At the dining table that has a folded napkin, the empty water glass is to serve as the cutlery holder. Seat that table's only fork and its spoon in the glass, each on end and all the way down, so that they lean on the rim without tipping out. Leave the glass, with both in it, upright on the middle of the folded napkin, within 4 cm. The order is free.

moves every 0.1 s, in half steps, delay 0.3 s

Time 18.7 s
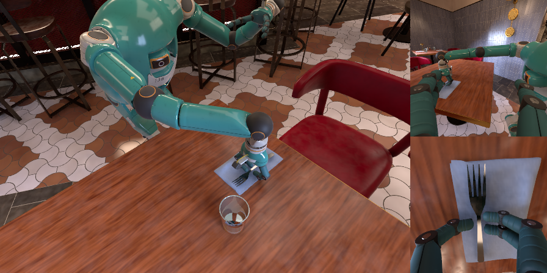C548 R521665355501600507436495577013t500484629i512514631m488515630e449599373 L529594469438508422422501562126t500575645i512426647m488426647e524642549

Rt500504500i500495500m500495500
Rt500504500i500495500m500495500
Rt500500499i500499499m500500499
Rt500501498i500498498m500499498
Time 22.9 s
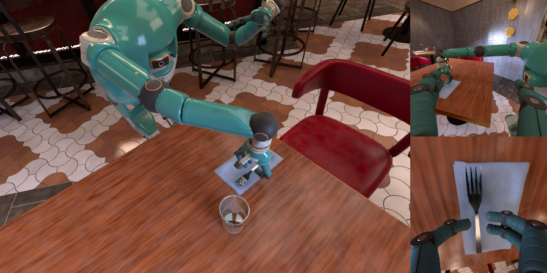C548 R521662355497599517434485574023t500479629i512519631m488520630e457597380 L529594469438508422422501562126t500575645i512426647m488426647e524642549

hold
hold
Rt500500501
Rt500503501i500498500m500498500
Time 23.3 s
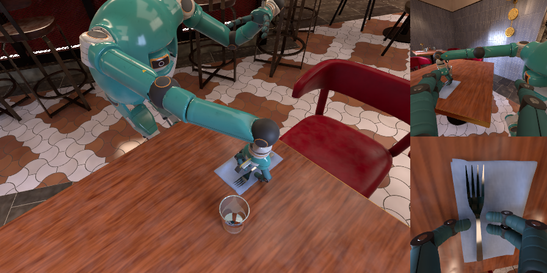C548 R522665355496599516434485574023t500479629i512519631m488520630e459598383 L529594469438508422422501562126t500575645i512426647m488426647e524642549

Rt500505500i500495500m500495500
R500502500t500505500
Rt500504500i500495500m500495500
Ri500495500m500495500
Rt500502500i500495500m500495500
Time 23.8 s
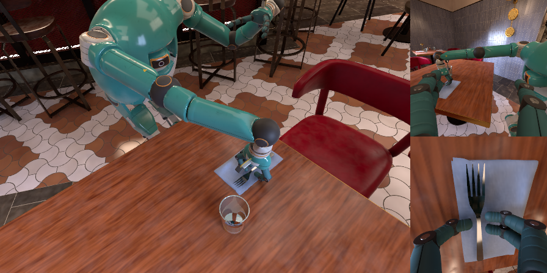C548 R522665355496599516435485574015t500483629i512516631m488516631e459598383 L529594469438508422422501562126t500575645i512426647m488426647e524642549

Rt500503500i500495500m500495500
Rt500503500i500495500m500495500
Rt500504500i500495500m500495500
Rt500499500i500498500m500500499
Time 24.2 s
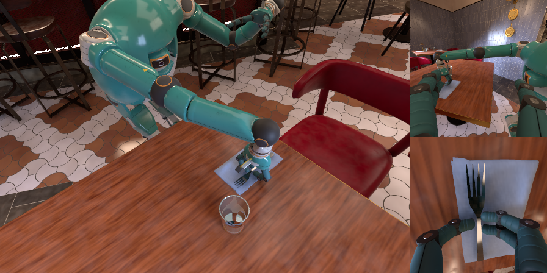C548 R522665355496599516435485574007t500486629i512511631m488511631e460598383 L529594469438508422422501562126t500575645i512426647m488426647e524642549

Rt500501499i500499499m500499499
Rt500502498i500498498m500498498
hold
Rt500503499m500497499
R500502500t500503499
hold
Ri500498499
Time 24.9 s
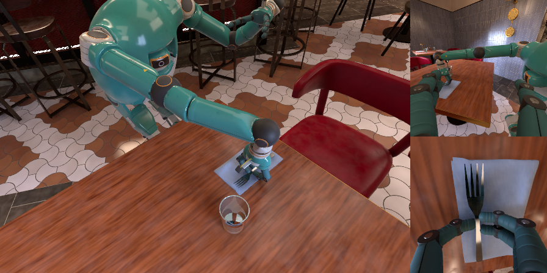C548 R522665355496599516435485574003t500488629i512508630m488509630e460598383 L529594469438508422422501562126t500575645i512426647m488426647e524642549

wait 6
R500494500
R499486501
R499474501497500497500
R496466502496500496500
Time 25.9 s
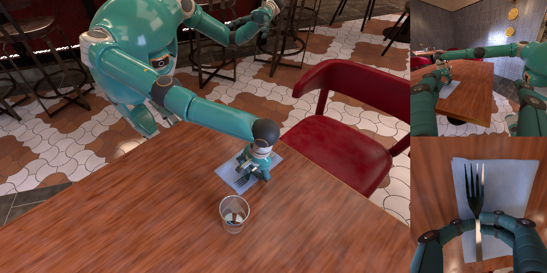C548 R522665355496599516434485574003t500488629i512508630m488509630e460598383 L529594469438508422422501562126t500575645i512426647m488426647e524642549

R496462502496500493500
R496464504496500493500
R496476502496500496500
hold
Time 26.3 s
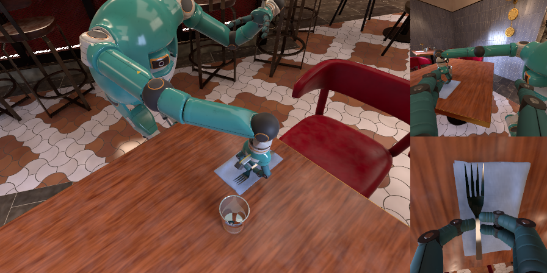C548 R521658355499599513434490574003t500488629i512508630m488509631e452596374 L529594469438508422422501562126t500575645i512426647m488426647e524642549

R500498500
hold
hold
R498492496496496502500
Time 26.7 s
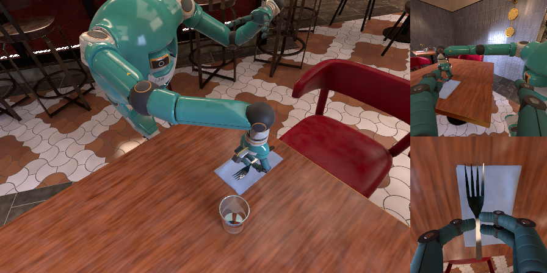C548 R521655355501599511434492575003t500488629i512508630m488509631e448594371 L529594469438508422422501562126t500575645i512426647m488426647e524642549

R497482489490492502500
R496470480483486503500
R493462475476482505500
R492456471473480505500
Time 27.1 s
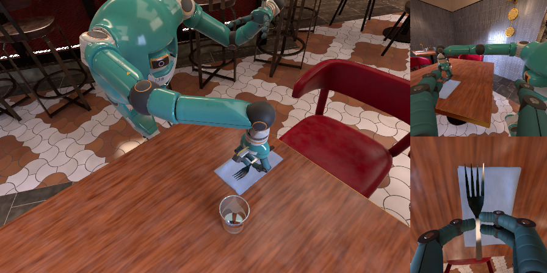C548 R520653354500600508432494573003t500488629i512508630m488509631e448593371 L529594469438508422422501562126t500575645i512426647m488426647e524642549

R490454469472478507500
R492452471472478507500
R492454471472478507500
R490454469472478507500
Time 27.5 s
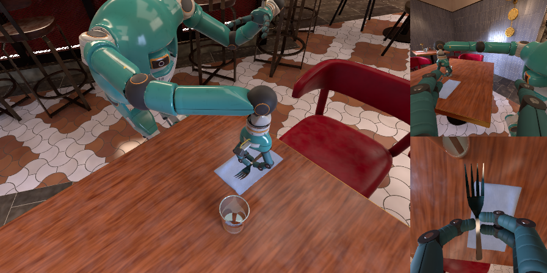C548 R518642347496599485420506560003t500488629i512508630m488509631e447587370 L529594469438508422422501562126t500575645i512426647m488426647e524642549

R489454471472478507500
R489454471471480508500
R492454471472480507500
R490454469472478507500
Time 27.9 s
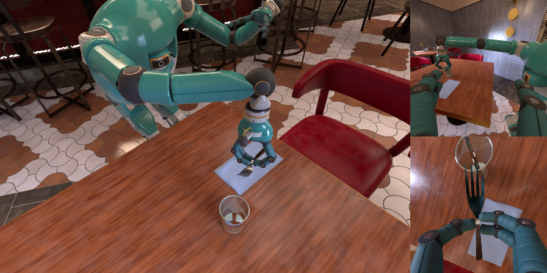C548 R517633340496594466412512545003t500488629i512508630m488509631e445581368 L529594469438508422422501562126t500575645i512426647m488426647e524642549

R489454468472478507500
R490458469472478507500
R490460469472478507500
R490464469472478507500
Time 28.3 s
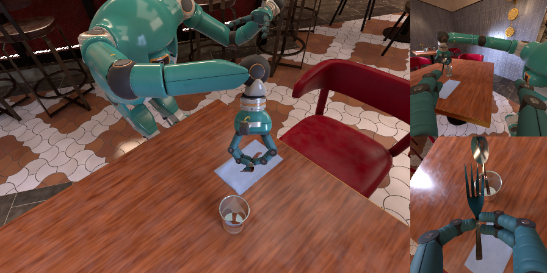C548 R514621332499583444404516525003t500488629i512508630m488509631e441575366 L529594469438508422422501562126t500575645i512426647m488426647e524642549

R489468468472478507500
R489472468472478507500
R489476468472478507500
R489482465472478507500
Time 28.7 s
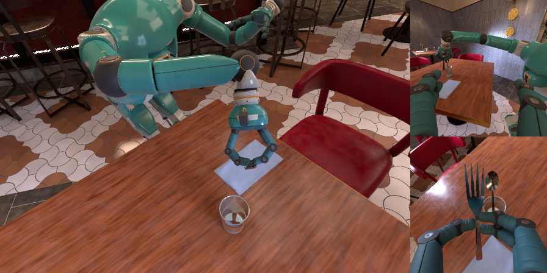C548 R513614325505571429401514507003t500488629i512508630m488509631e435572364 L529594469438508422422501562126t500575645i512426647m488426647e524642549

R489486465472478507500
R487492464472478507500
R489496465472478507500
R489498465473480505500
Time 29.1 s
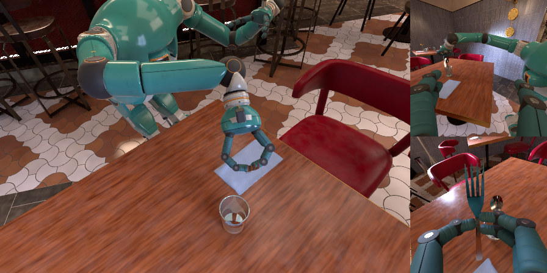C548 R510609317516552416401507485003t500488629i512508630m488509631e427571360 L529594469438508422422501562126t500575645i512426647m488426647e524642549

R489498468476480505500
R491498475480484504500
R492500482485490502500
R497498489490494502500
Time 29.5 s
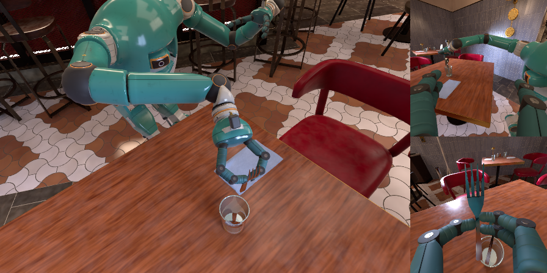C548 R508608310527538411404500471003t500488629i512508630m488509631e419572358 L529594469438508422422501562126t500575645i512426647m488426647e524642549

R500500497
hold
hold
R500520500503500500500
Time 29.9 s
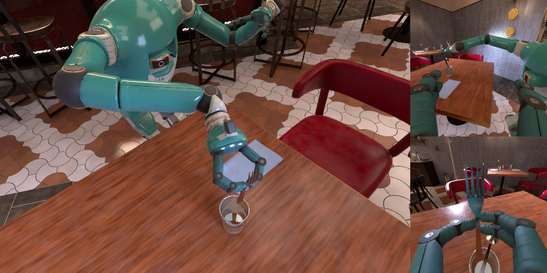C548 R508608307531532410406496466003t500488629i512508630m488509631e416572357 L529594469438508422422501562126t500575645i512426647m488426647e524642549

R503542500
R504558498e511518500
R503564500501498501500e516520501
R503566500
R503566500
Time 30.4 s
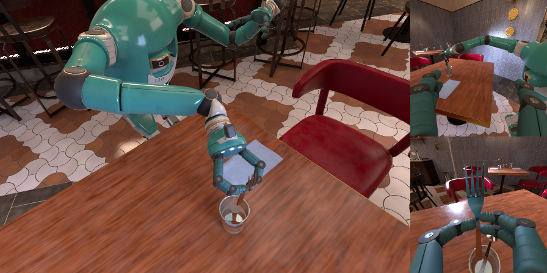C548 R508614307531533411406496466003t500488629i512508630m488509631e418575357 L529594469438508422422501562126t500575645i512426647m488426647e524642549

R501560499503498500500
R503548500
R501536499
R500528500
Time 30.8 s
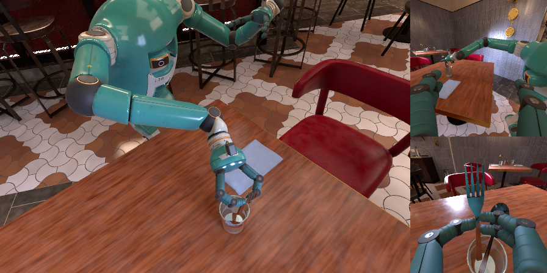C548 R509629307532534411406496465003t500488629i512508630m488509631e420581357 L529594469438508422422501562126t500575645i512426647m488426647e524641549

R500516500
hold
hold
Ri500499500
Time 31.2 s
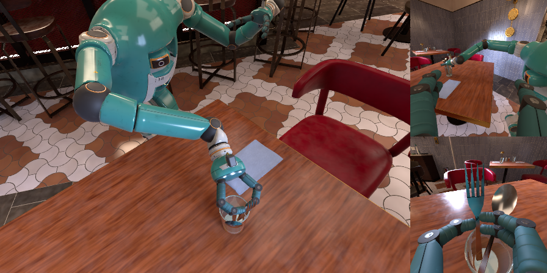C548 R509636307532534412407496464003t500488629i512508630m488509631e422585357 L529594469438508422422501562126t500575645i512426647m488426647e524641549

Rt500501500m500499500
Rt500499500i500501500m500501500
Rt500498500i500502500m500502500
Rt500496500i500504500m500504500
Rt500495500i500505500m500505500
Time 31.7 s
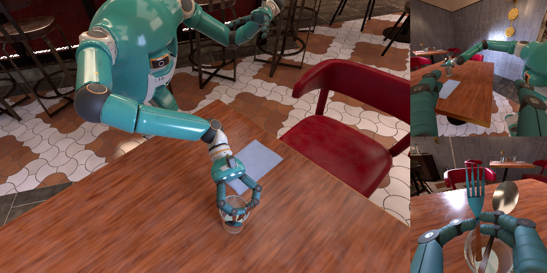C548 R509636307532534412407496464004t500487630i512509631m488509631e422585357 L529594469438508422422501562126t500575645i512426647m488426647e524641549

Rt500488500i500513500m500513500
Rt500487501i500515500m500515500
Rt500490501i500513500
hold
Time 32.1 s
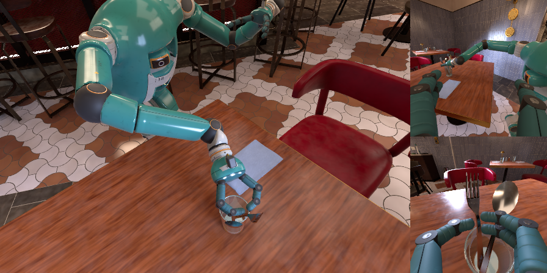C548 R509636307532534412407496464012t500483630i512513631m488513631e422585357 L529594469438508422422501562126t500575645i512426647m488426647e524641549

hold
hold
Rt500500499
hold
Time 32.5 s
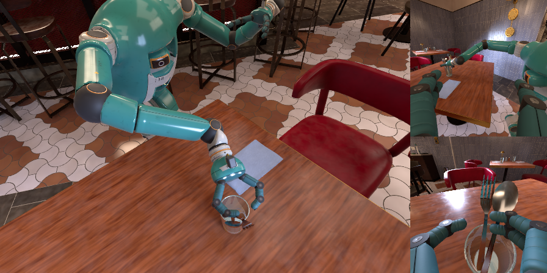C548 R509636307532534412407496464038t500471631i512527631m488527631e422585357 L529594469438508422422501562126t500575645i512426647m488426647e524641549

R500498503
R494490519501500501500
R484482535504502501500
R472482542513502501500
R463486542521502503500
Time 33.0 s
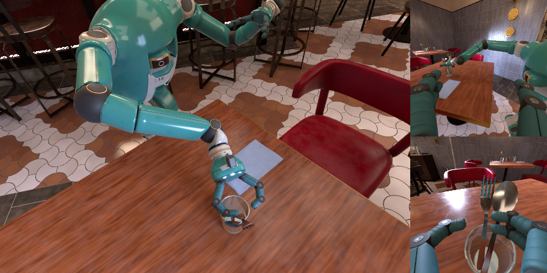C548 R508635309532535412407496464038t500471630i512527631m488527631e421584357 L529594469438508422422501562126t500575645i512426647m488426647e524641549

R466488537521502503500e469470495
R474490528517502502500e477474498
R486496515
hold
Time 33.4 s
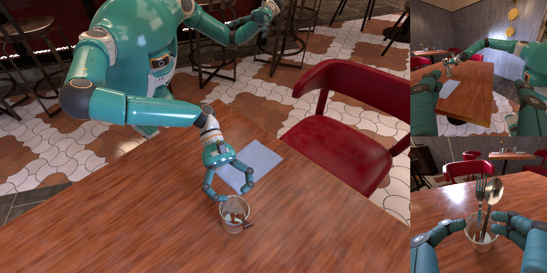C548 R501632319530547417406499465038t500471630i512527631m488527631e414578355 L529594469438508422422501562126t500575645i512426647m488426647e524641549

hold
hold
hold
Rt500495506i500505506m500506506
Rt500483514i500520514m500520514
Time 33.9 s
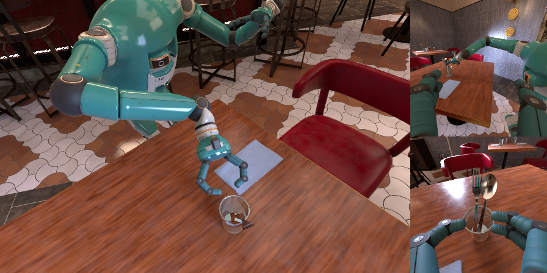C548 R500632320530549418406500466038t500471630i512527631m488527631e413577355 L529594469438508422422501562126t500575645i512426647m488426647e524641549

Rt500469517i500536516m500536516
Rt500463511i500540510m500540510
Rm500527503
Rt500483499i500513499m500513499
Rt500492498
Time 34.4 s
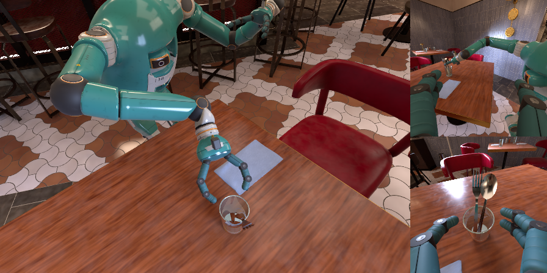C548 R500632320530549418406500466112t500437647i512567648m488567648e413577355 L529594469438508422422501562126t500575645i512426647m488426647e524641549

hold
R500504500t500503499i500497499m500497499
R503516494t500512500i500489500m500489500
R505530488t500512500i500489500m500489500
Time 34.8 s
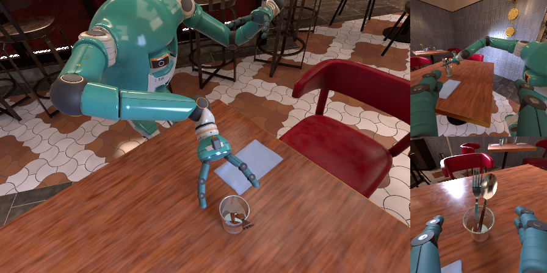C548 R500632320530549418406500466126t500426646i512573647m488573647e413577355 L529594469438508422422501562126t500575645i512426647m488426647e524641549

R507542484t500510500i500489500m500489500
R505546483t500507500i500491500m500491500
R505548483t500505500i500496500m500496500
R505546483t500504500i500496500m500496500
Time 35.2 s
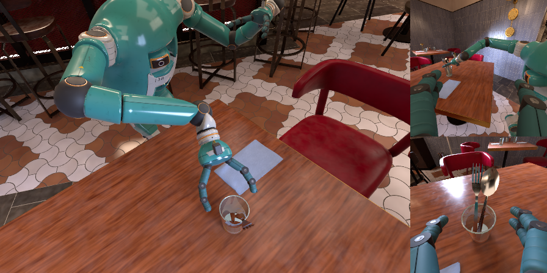C548 R501638317530550418406500466106t500438646i512562647m488561647e414580355 L529594469438508422422501562126t500575645i512426647m488426647e524641549

R505540486t500498500i500497500
R505532488t500498500i500498500
R503518494t500499500i500499500
Rt500509500i500494500m500493500
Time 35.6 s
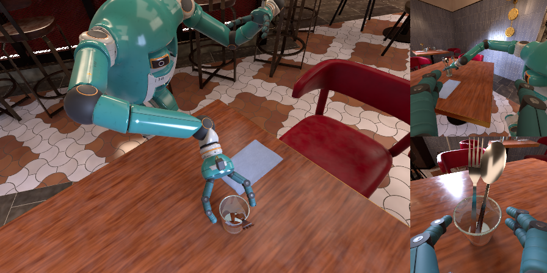C548 R502648314530550418406500466095t500443646i512556647m488556647e417585355 L529594469438508422422501562126t500575645i512426647m488426647e524641549

Rt500503500i500499500m500499500
Rt500508500i500494500m500495500
Rt500501500i500497500
Rt500502500i500496500m500496500
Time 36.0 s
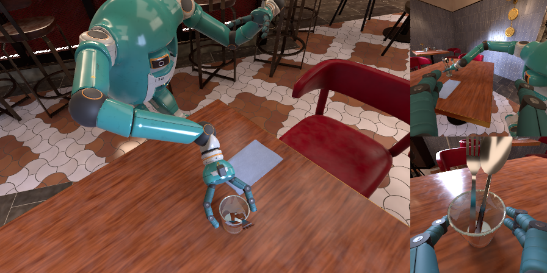C548 R502650313530550418406500466088t500446646i512552647m488552647e418587356 L529594469438508422422501562126t500575645i512426647m488426647e524641549

Rt500501500i500496500m500496500
Rt500503499i500496500m500496500
Ri500496500m500496500
Rt500504500i500495500m500496500
Rt500503500m500496500
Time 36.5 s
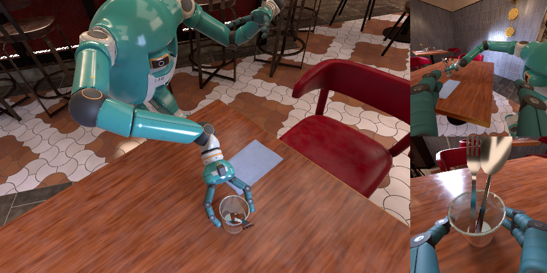C548 R502650313530550418406500466081t500449646i512547647m488547647e418587356 L529594469438508422422501562126t500575645i512426647m488426647e524641549

Rt500504500i500495500m500495500
Ri500495500m500495500
Rt500503500i500495500m500495500
Rt500503500i500495500m500495500
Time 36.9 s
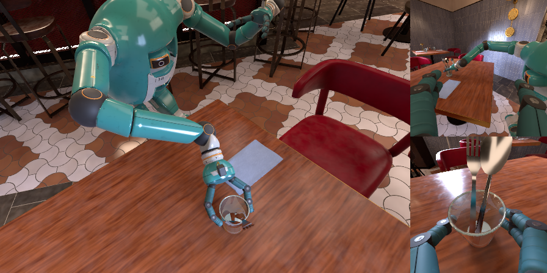C548 R502650313530550418406500466073t500453646i512543647m488544647e418587356 L529594469438508422422501562126t500575645i512426647m488426647e524641549

Rt500505500i500501500m500495500
Rt500503500i500498500m500498500
Rt500509499i500493499m500494499
Rt500515498i500487498m500488498
Rt500517498i500486498m500487498
R500496500t500518498i500485498m500485498
